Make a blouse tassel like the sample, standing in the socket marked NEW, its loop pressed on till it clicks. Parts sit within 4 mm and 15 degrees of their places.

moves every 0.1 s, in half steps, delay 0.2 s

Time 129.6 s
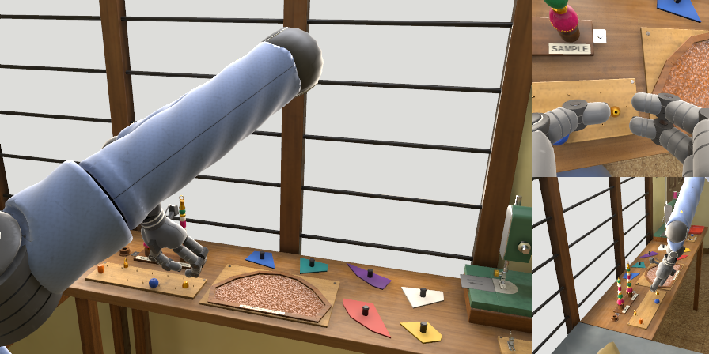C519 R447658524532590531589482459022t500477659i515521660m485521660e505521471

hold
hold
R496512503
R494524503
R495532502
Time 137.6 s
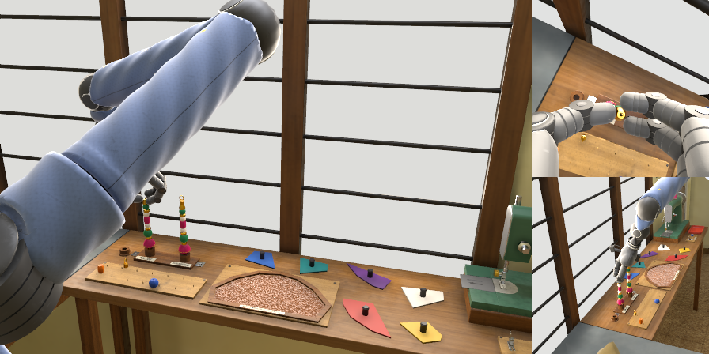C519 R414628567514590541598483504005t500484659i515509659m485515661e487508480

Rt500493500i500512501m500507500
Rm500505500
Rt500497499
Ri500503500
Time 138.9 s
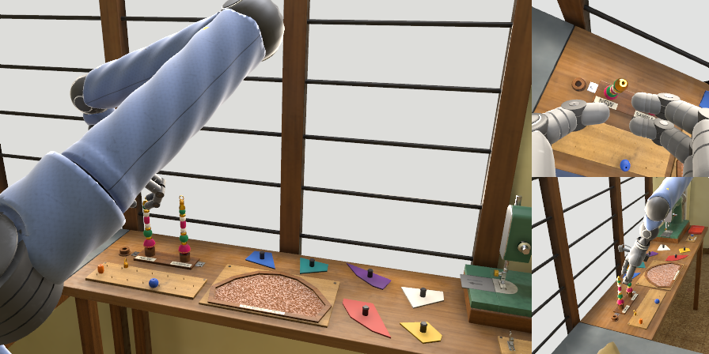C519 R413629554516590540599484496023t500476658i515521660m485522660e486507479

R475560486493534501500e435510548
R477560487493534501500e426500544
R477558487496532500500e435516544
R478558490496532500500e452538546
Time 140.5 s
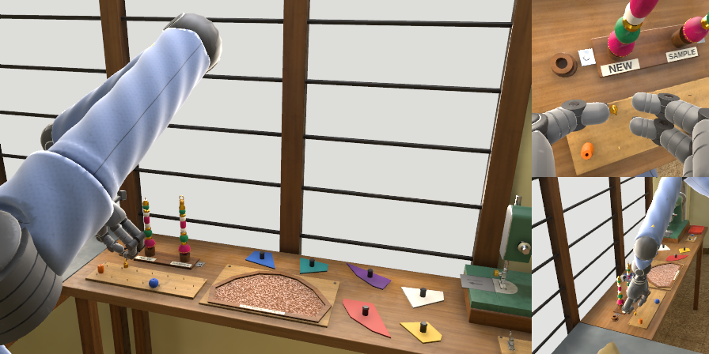C519 R404659548531594516582482446022t500477658i515521660m485522660e459517500

R496532503t500505498i500496498m500496498
R498524499t500499501i500501500m500500501
R499514497t500499501
R498506499
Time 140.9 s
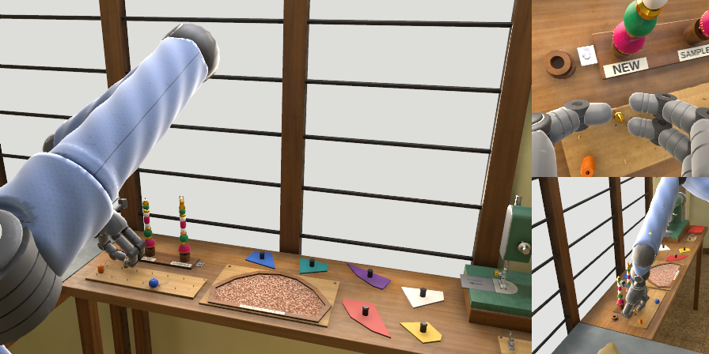C519 R404667549532593516582482446015t500481657i515518659m485519659e457522503

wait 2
Rt500504501i500496501m500496500
Rm500495500
Rt500504500i500495500m500495500
Rt500504500i500494500m500495500
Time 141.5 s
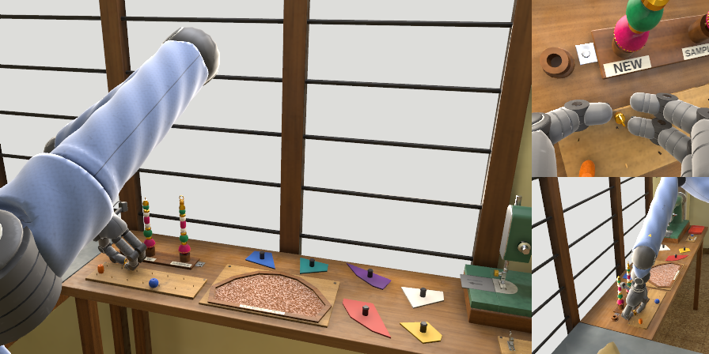C519 R404667549531593517582482446014t500481659i515518660m485518660e457522504

Ri500494500m500495500
Rt500503500i500495500m500495500
Rt500499500i500494500m500501500
Rt500501499i500499499m500499499
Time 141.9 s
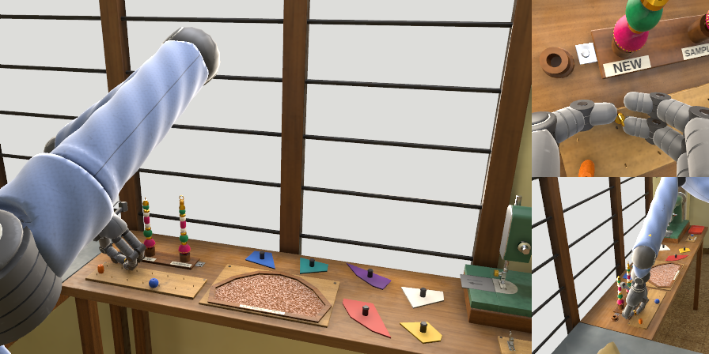C519 R404667549531593516582482446005t500485659i515511661m485513660e457522503

Rt500502498m500498499
Ri500501499
Rt500502499i500499499m500497499
hold
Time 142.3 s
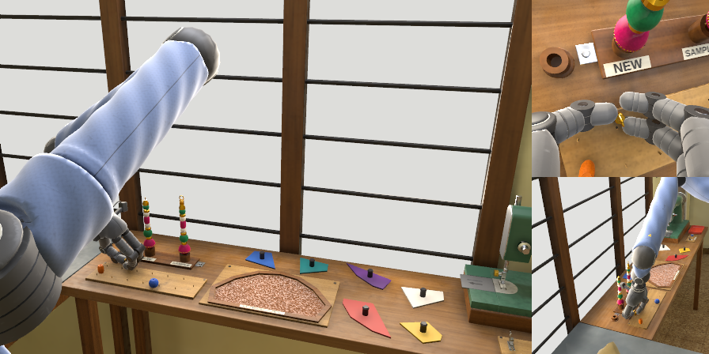C519 R404668549531593516582482446003t500486658i515509660m485513660e457523504

R496494498m500497500
R496478498500494500500
R498460499500486500500
R500448500500474500500i500500501m500498499
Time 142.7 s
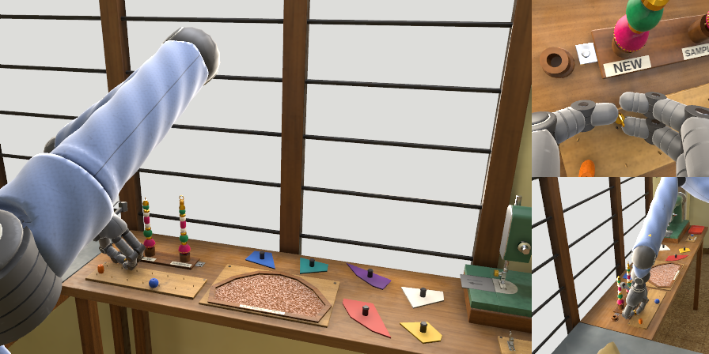C519 R403667549531593517582482446002t500486658i515508659m485513660e458521503

R502444501500466500500e529460468
R506444501500462500500e535458462
R511446504500462500500e543462460
R514448503500462500500
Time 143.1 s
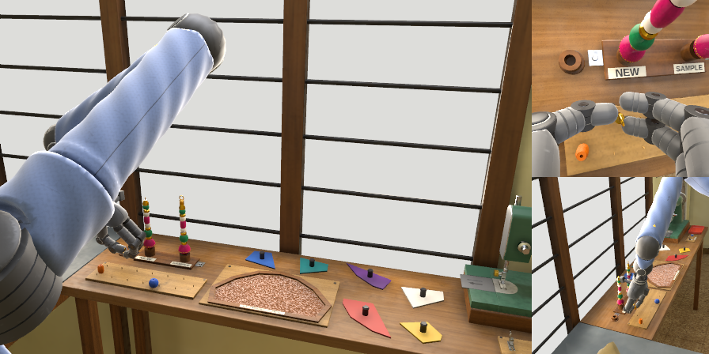C519 R404656549527593523592482464002t500486658i515508660m485513660e463512496

R516448504500462500500
R518450505500462500500i500500499
R519450506500462500500t500502499i500499499m500497498
R522450505502462501500
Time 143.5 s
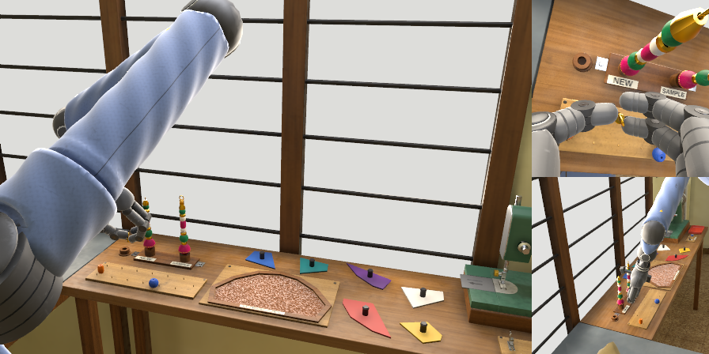C519 R407645551520594529598482492002t500486658i515508660m485513660e474505486

R525450505502462501500m500497499
R527452506500462500500e560488444
R525452509500462500500
R522456510500462500500
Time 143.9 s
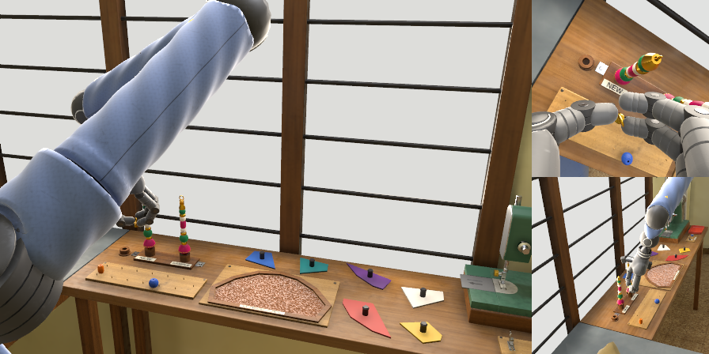C519 R413635552510593534596482520002t500486658i515508659m485512660e487501474

R521458512500462500500
R518462512500462500500
R515466515500462500500
R506472517500462500500e528506474
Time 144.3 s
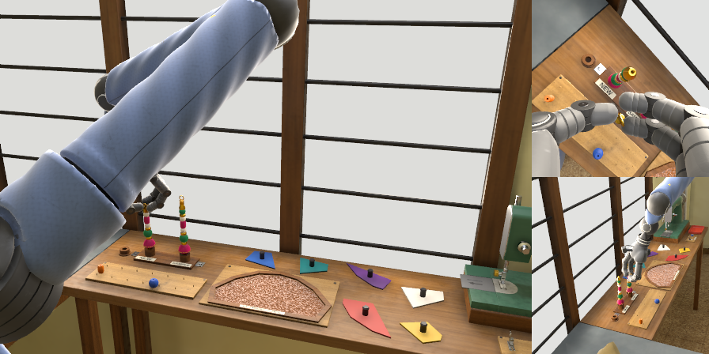C519 R417627554501594535588482544002t500486658i515508659m485512660e495501466

R502476522500464500500e520506484
R494484527502466501500e512510495
R490494526502470501500e509514505
R493498517500482500500e505514507
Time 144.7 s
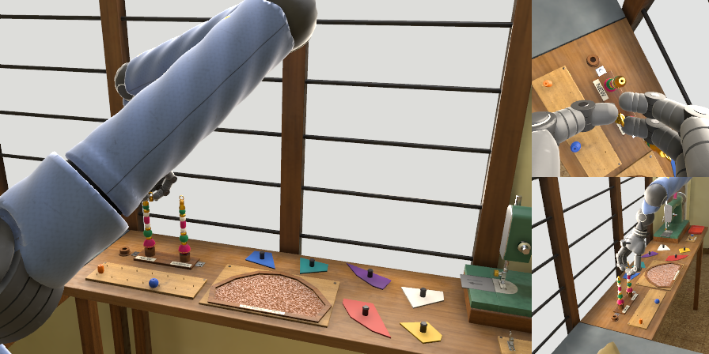C519 R419622559492594534572482567002t500486658i515508659m485512660e501501460

hold
hold
Rt500502500
hold
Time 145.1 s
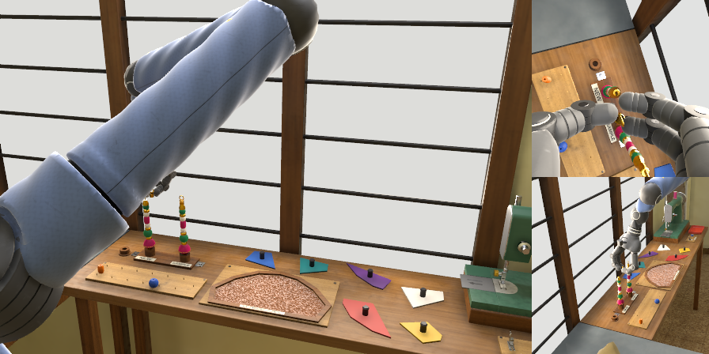C519 R418621563486594532562482577002t500486658i515508659m485512660e502502461

hold
R486498508502498501500i500501500
R474498518504496502500
R471498520504496500500
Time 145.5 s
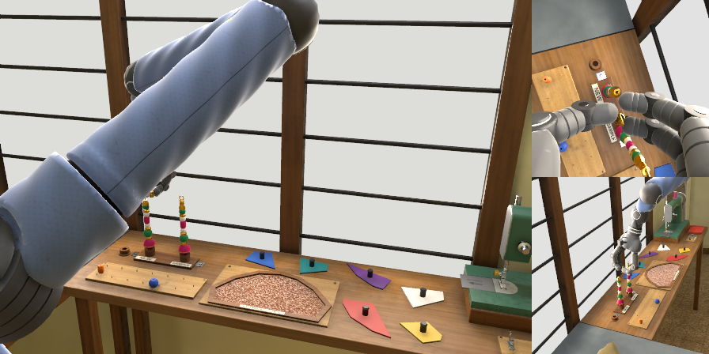C519 R418621563486593533562482577002t500486659i515508659m485512660e501502462

R472498517
R481500510502498501500
R494504503
R501508498
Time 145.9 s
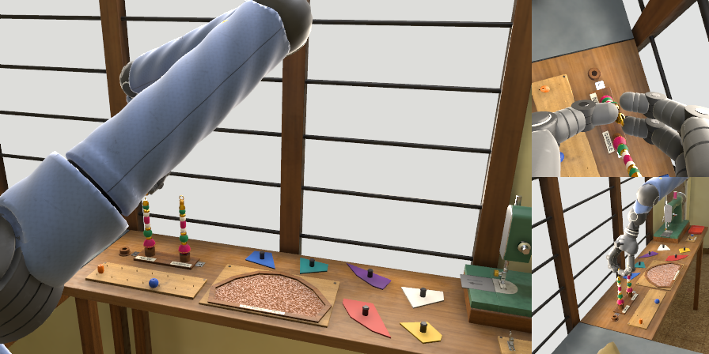C519 R413621567485593534560481578002t500486659i515508659m485512660e498503465

R499508497
R496508498
R496508500
R496504498
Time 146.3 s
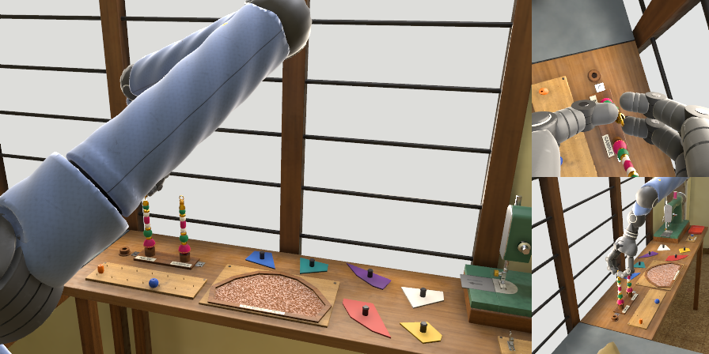C519 R413623567484593535560481578002t500486659i515508659m485512660e499505466

hold
hold
R498498499
Rt500501499
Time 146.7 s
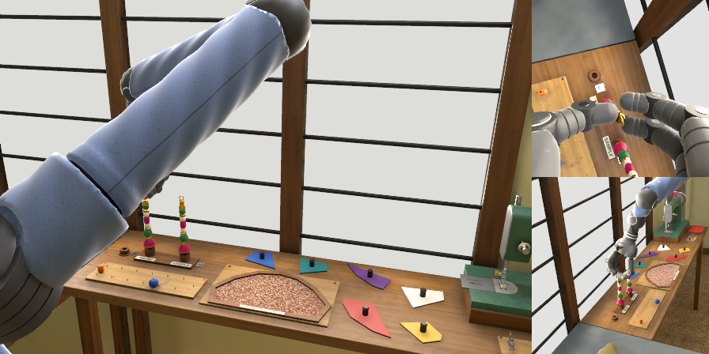C519 R412625567484593535560481578002t500486659i515508659m485512660e499505466

Rt500501500m500499500
Rt500499500i500501500m500501500
Rt500498500i500503500m500502500
Rt500496500i500504500m500504500
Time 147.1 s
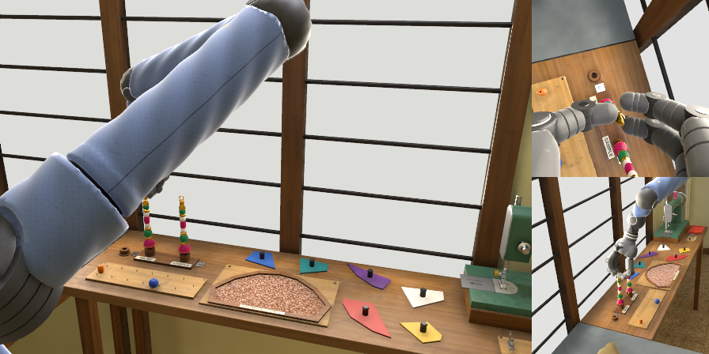C519 R413625567484593535560481578002t500486659i515508659m485513660e499505466

Rt500495500i500505500m500504500
Rt500491500i500512501m500509500
hold
Ri500508501
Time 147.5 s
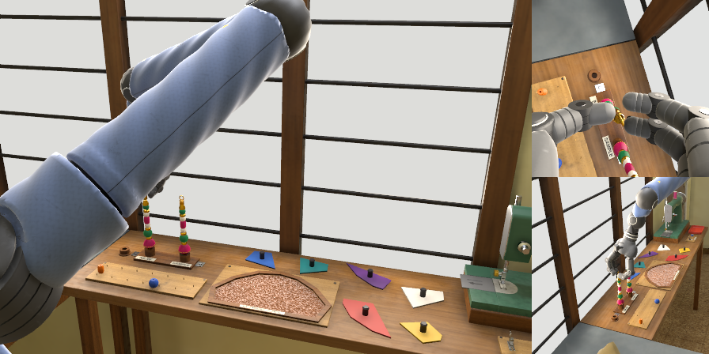C519 R413625567484593535560481578012t500481659i515513659m485517661e499505466

hold
hold
hold
R496494498
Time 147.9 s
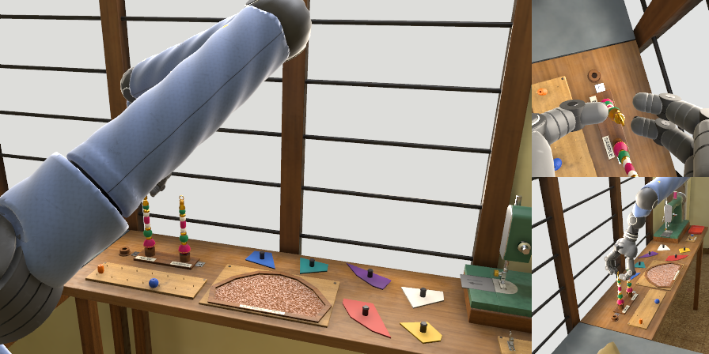C519 R413625567484593535560481578026t500475659i515523660m485523661e499505466

R496478498498502499500
R500462500496504498500
R507458508497504496500
R518466517497504496500
R527484526e501498498
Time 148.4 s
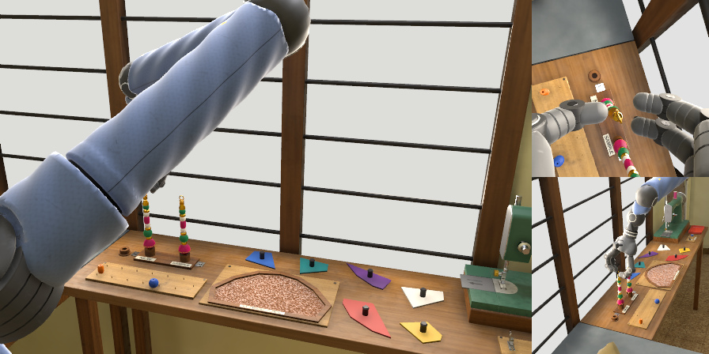C519 R413619568486593534561482577026t500474659i515523660m485523661e498502465

R532498529e506508501
R520508518e507512504
R506510506e504512505
R498508499e502510505
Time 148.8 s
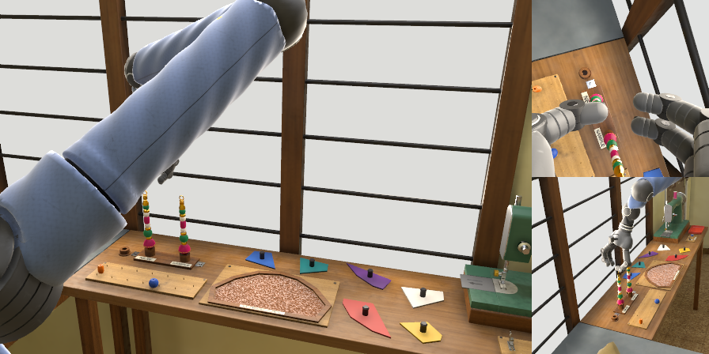C519 R419617573487594533562482576026t500475659i515523660m485524661e498502465

R496506498e504508505
R496506498e504508505
R498508499e504510505
R498510499e504510505
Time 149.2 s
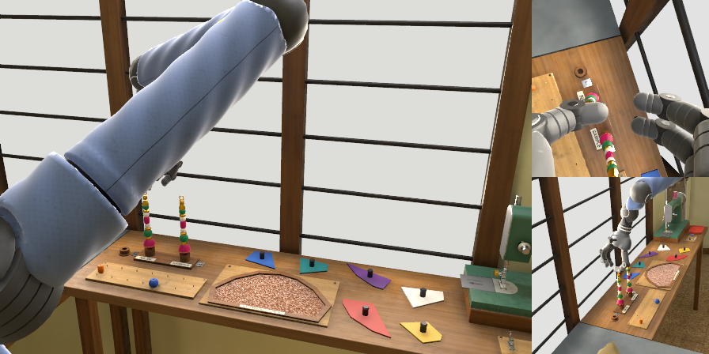C519 R420619573487594533562482576025t500475658i515523660m485524661e498503466

R498512499e503510506
Re504510505
hold
Rt500497502
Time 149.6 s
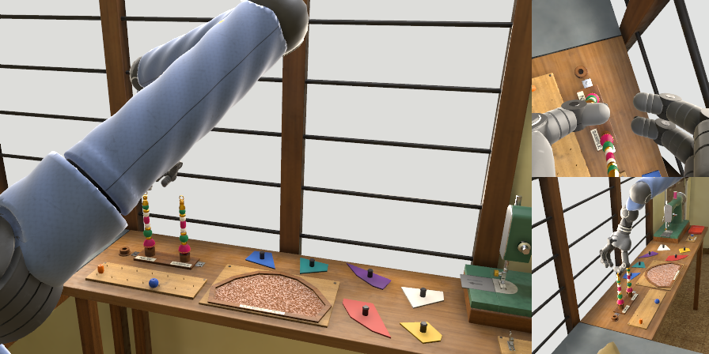C519 R420620573486594532562483577024t500477657i515523660m485524661e498503466

hold
R496506498t500496503
R496508498
R498510499
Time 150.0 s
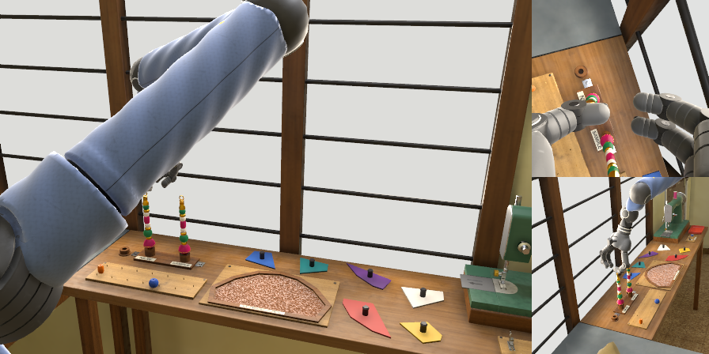C519 R419620573486594532562483577024t500477657i515523660m485524661e498503466

R498512499t500495504
R499514497
hold
Rt500494505
hold
Rt500493505
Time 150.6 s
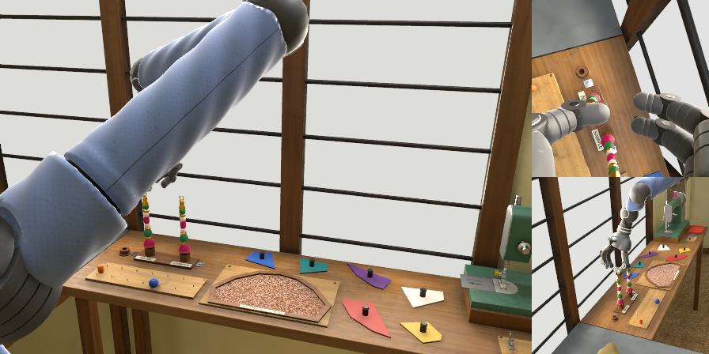C519 R419620573486594532562483577024t500477657i515523660m485524661e498504466

hold
R498508499t500493505
R498504499
R498500499t500494505
R498496499
R498492499
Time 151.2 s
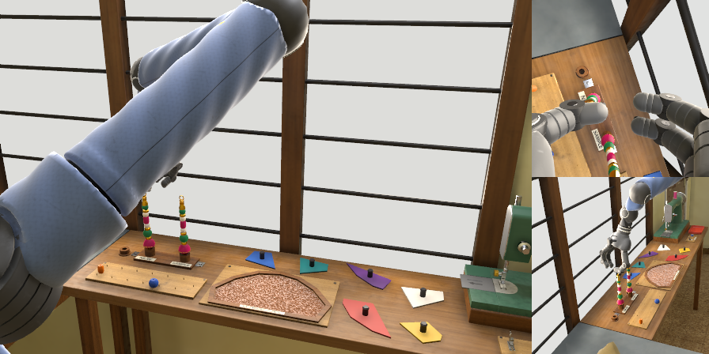C519 R419620573486594532562483577027t500474659i515523660m485524661e498503466

R496490498t500498502
R496486498503500499500t500499500
R496480498t500502499
R496478495t500504497
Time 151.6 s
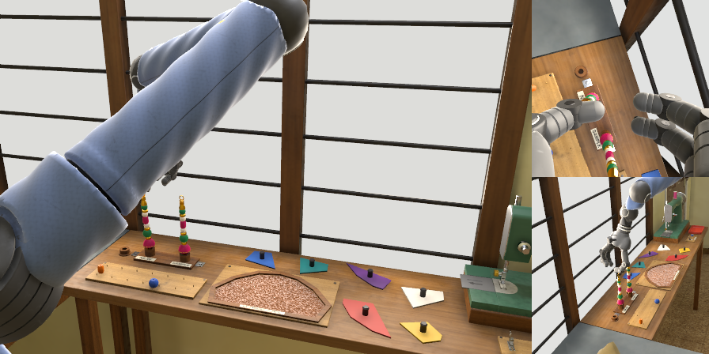C519 R420618573487594532562482576031t500470663i515523660m485524661e498502465

R491478491t500504497
R480486482
R469494474e494490499
R468498471t500501499
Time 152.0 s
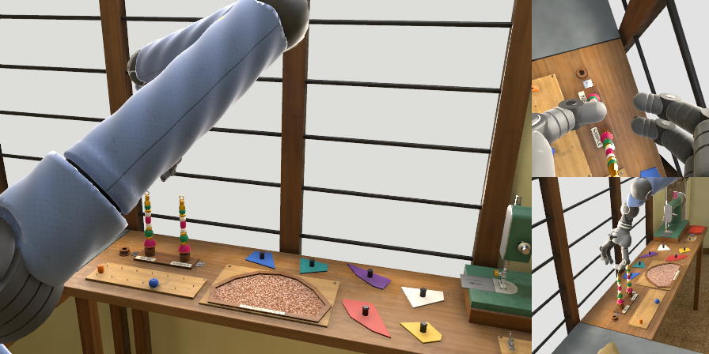C519 R419614572487593533562482576027t500474660i515523660m485524661e498501464

R472496476
R484498484
hold
hold
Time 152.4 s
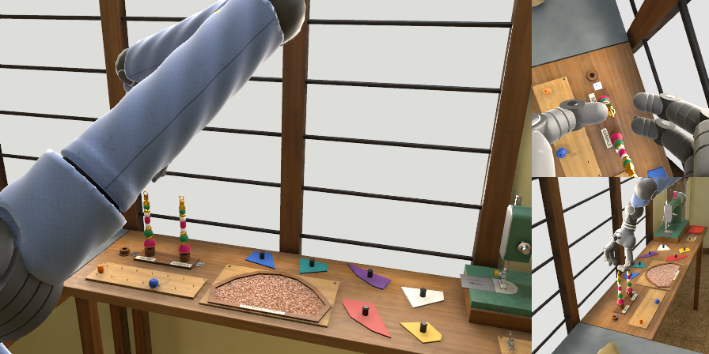C519 R413614567487593533562481576026t500475659i515523660m485524661e496498464

hold
R496498498
hold
hold
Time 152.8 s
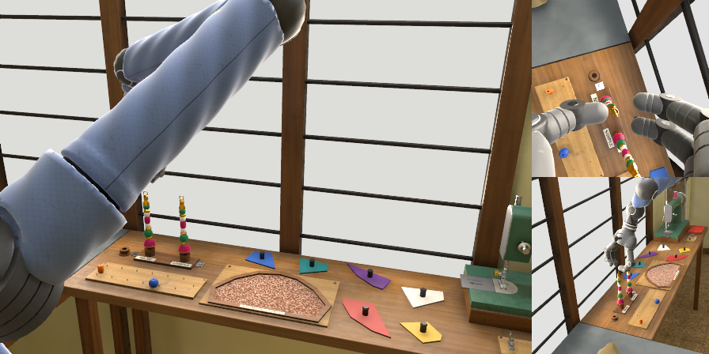C519 R413614567487593533562482576026t500475659i515523660m485524661e496498464

hold
hold
hold
hold
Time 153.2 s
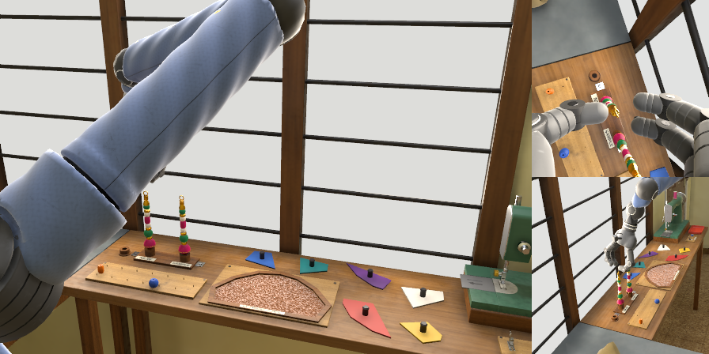C519 R413614567487593533562482576026t500475659i515523660m485524661e496498464

hold
R496512498
R496526500
R497536501
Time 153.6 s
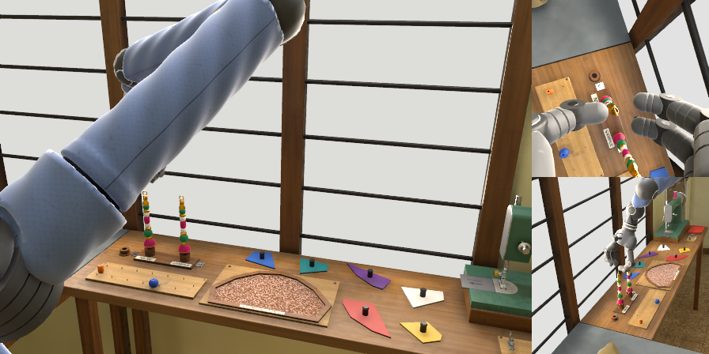C519 R413615567487593533562482576026t500475659i515523660m485524661e496499464

R498534499
R496530498
R497524496
R496512498
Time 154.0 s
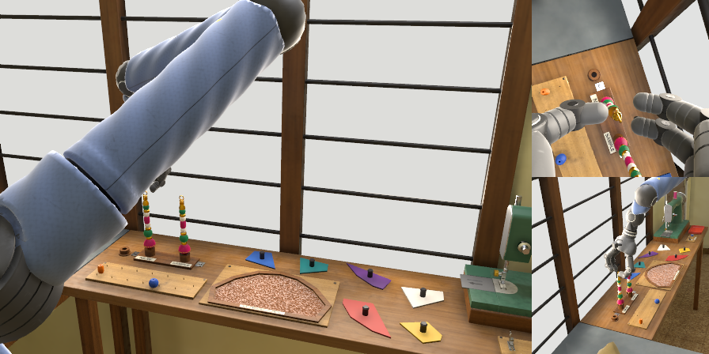C519 R413623567487593533562482576026t500475659i515523660m485524661e497503467

R498502499
hold
hold
Rt500504500i500496500m500495500
Rt500505500i500495500
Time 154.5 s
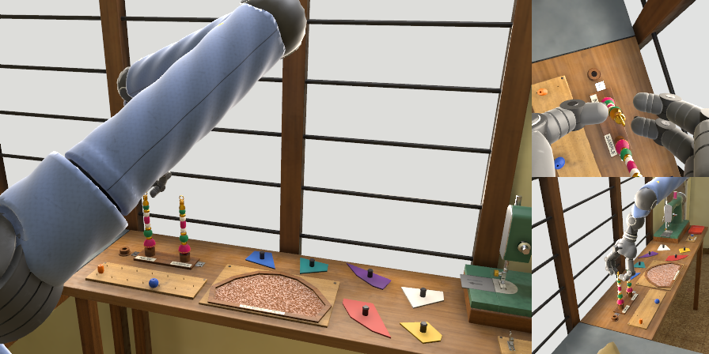C519 R413625567487593533562482576026t500475659i515523660m485524661e497504468

Ri500495500m500494500
Rt500503500i500495500m500494500
Rt500503500i500495500m500494500
Rt500503500i500495500m500494500
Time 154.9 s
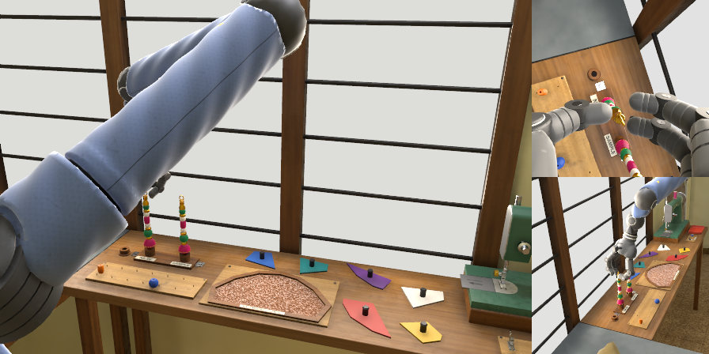C519 R413625567487593533562482576015t500480659i515518660m485517661e497504468

Rt500504500i500495500m500494500
Rt500504500i500495500m500494500
Rt500499500i500495500m500499499
Rt500500499i500500499m500498498
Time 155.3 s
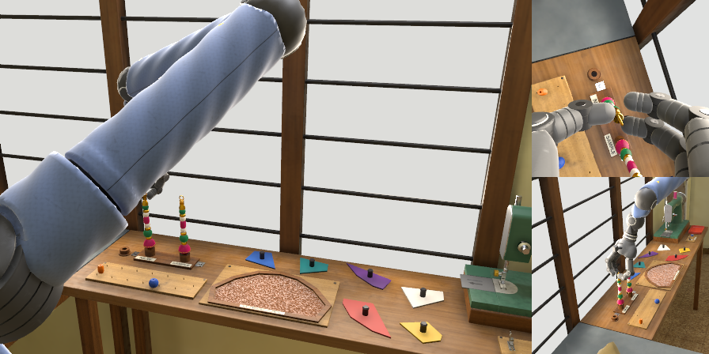C519 R413625567487593533562482576006t500483659i515512660m485511661e497504468

Rt500502498i500500499m500497498
Rt500504498i500499499
Rm500497499
Rm500496499
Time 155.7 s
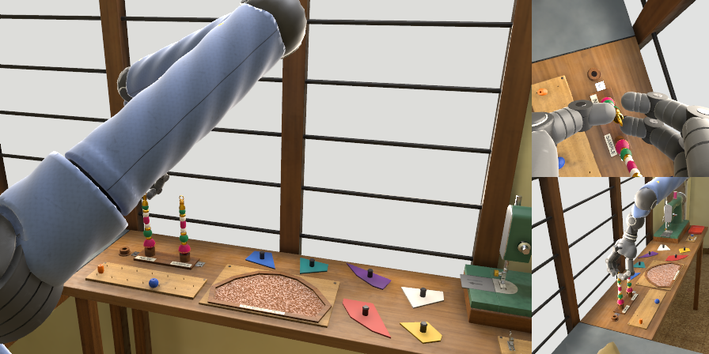C519 R413625567487593533562482576004t500484658i515510659m485510660e497504468

R496496498t500503499
R496492498
R496490498m500496498
R498490499
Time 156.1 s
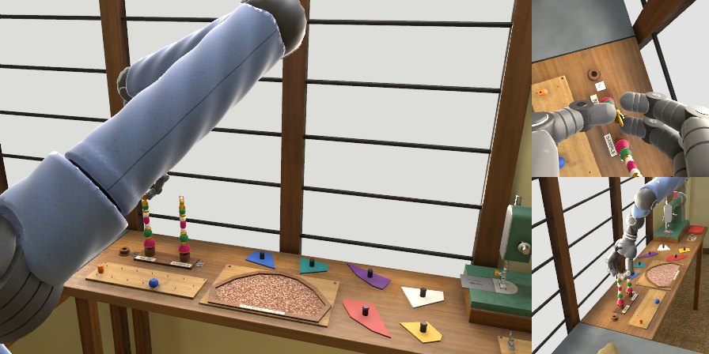C519 R413625567487593533562482576003t500484659i515509659m485510661e497504468

R498494499
hold
hold
hold
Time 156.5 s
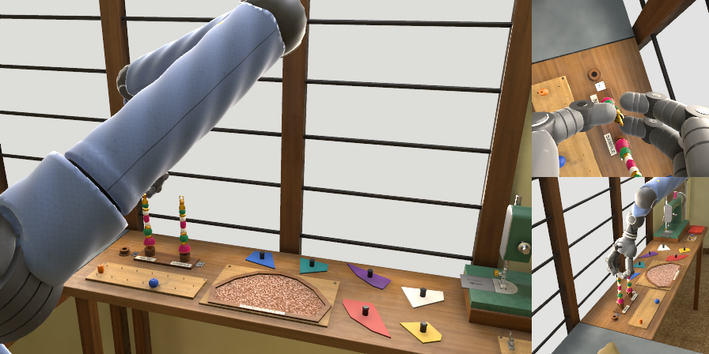C519 R413624567487593533562482576003t500484659i515509659m485510661e497504467

hold
hold
hold
hold
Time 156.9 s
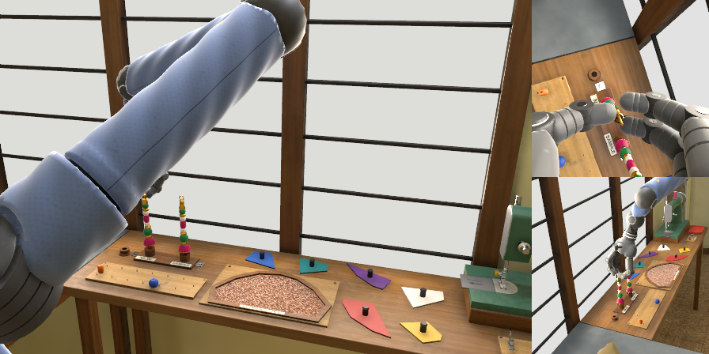C519 R413624567487593533562482576003t500484659i515509659m485510661e497504467

hold
hold
hold
hold
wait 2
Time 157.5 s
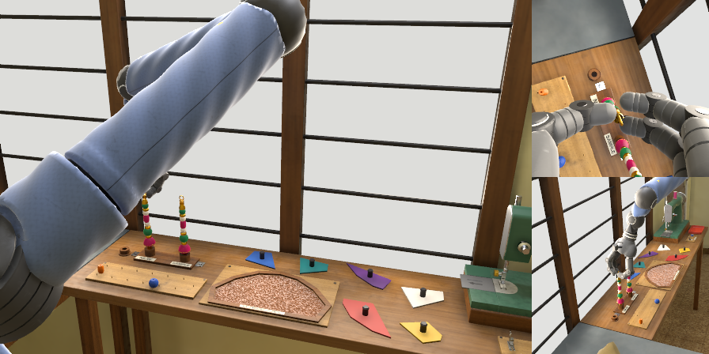C519 R413624567487593533562482576003t500484659i515509659m485510661e497504467

hold
hold
hold
hold
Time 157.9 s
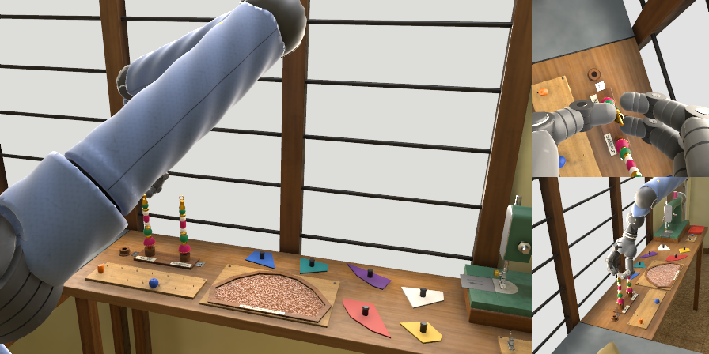C519 R413624567487593533562482576003t500484659i515509659m485510661e497504467

hold
hold
hold
hold
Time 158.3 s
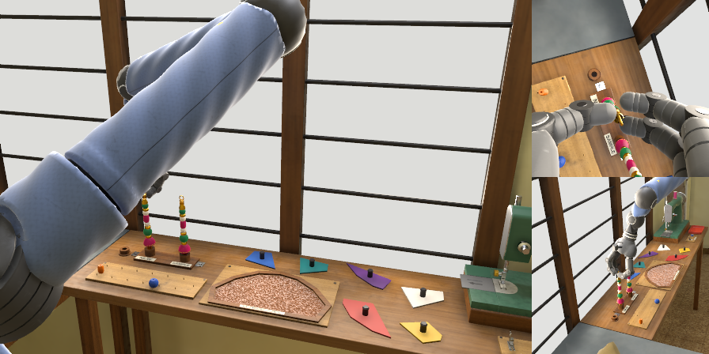C519 R413624567487593533562482576003t500484659i515509659m485510661e497504467

hold
hold
hold
hold
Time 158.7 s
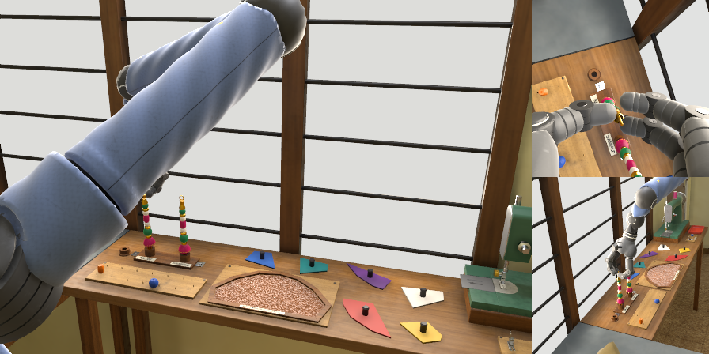C519 R413624567487593533562482576003t500484659i515509659m485510661e497504467

hold
hold
hold
hold
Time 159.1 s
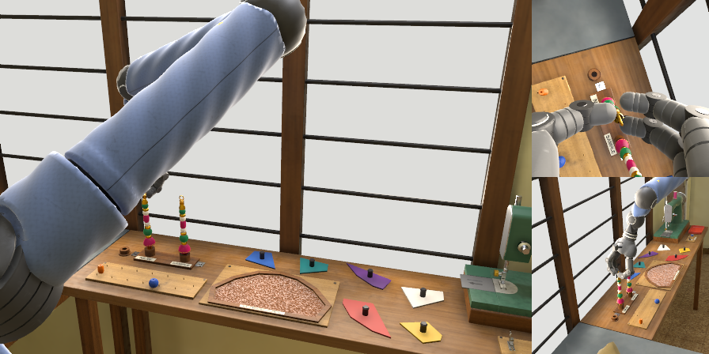C519 R413624567487593533562482576003t500484659i515509659m485510661e497504467

hold
hold
hold
hold
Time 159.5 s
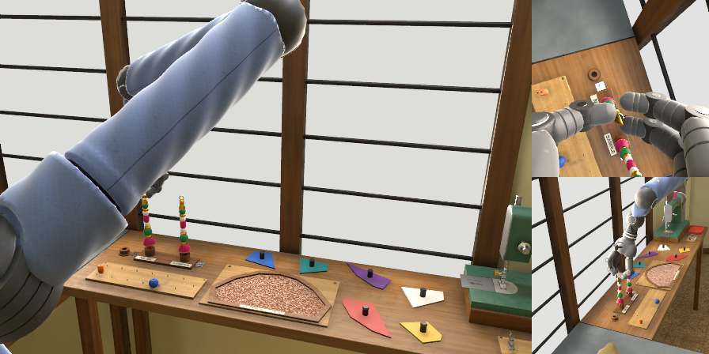C519 R413624567487593533562482576003t500484659i515509659m485510661e497504467

hold
hold
hold
R498502499500504500500
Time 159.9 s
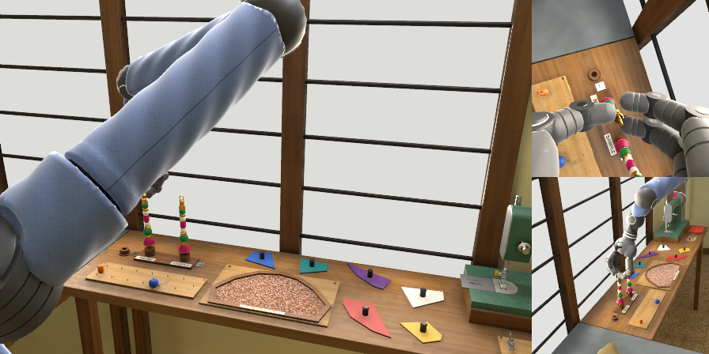C519 R413624567487593533562482576003t500484659i515509659m485510661e497504467

R498506499500508500500
hold
hold
hold
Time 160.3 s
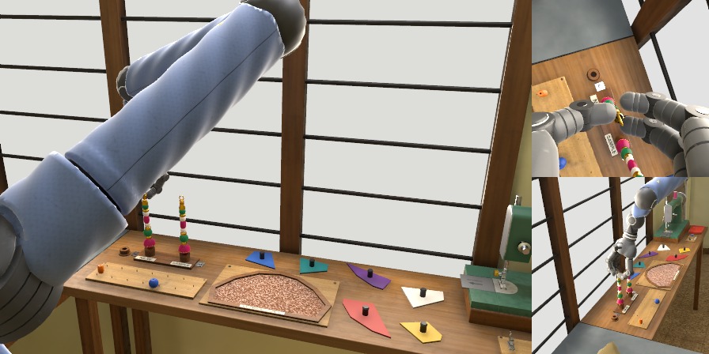C519 R413625567488593533565482574003t500484659i515509659m485510661e497504468

Rt500502499m500498499
Rt500499500m500499500
Rt500498500i500502500m500502500
Rt500497500i500503500m500503500
